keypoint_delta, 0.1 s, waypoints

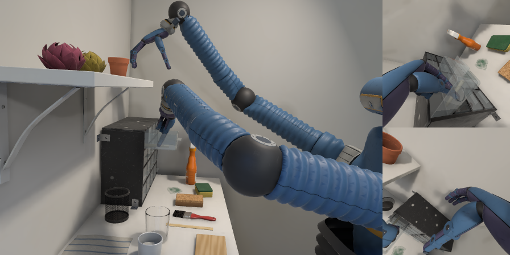R -164 -77 1128, 0 100 0, -100 0 2, 116, tips 15 -27 139, 23 111 142, 6 111 142, -11 111 137. L -108 212 1056, -33 94 10, -5 9 -100, 11, tips 17 -18 145, 15 -49 142, 7 -38 69, -9 -36 58. Camera 1315, 1 14 99, 100 -6 0

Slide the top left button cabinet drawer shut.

R500500501500500499500499499 L513469502498500492498500501t498501500i499496500m500502504r500502505
